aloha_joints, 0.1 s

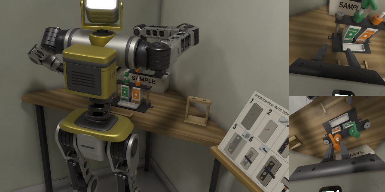R joints 93 16 -99 88 93 -82 84, 451 -19 215, 0 0 -100, 22 98 0, 21. L joints 51 46 -111 130 -18 -78 -81, 355 120 88, 77 -15 -61, -19 -98 0, 60. Torso joints 476. Base. Camera -1036 -501 848, 85 26 -45, 31 -95 5
[0.887, 0.810, -1.932, 2.275, -0.313, -1.361, -1.415, 0.55, 1.620, 0.274, -1.720, 1.530, 1.624, -1.437, 1.469, 0.19, 0.476, 0.000, 0.000, 0.000]

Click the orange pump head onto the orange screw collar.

[0.887, 0.811, -1.931, 2.276, -0.313, -1.360, -1.415, 0.55, 1.621, 0.265, -1.720, 1.525, 1.614, -1.432, 1.486, 0.00, 0.476, 0.000, 0.000, 0.000]
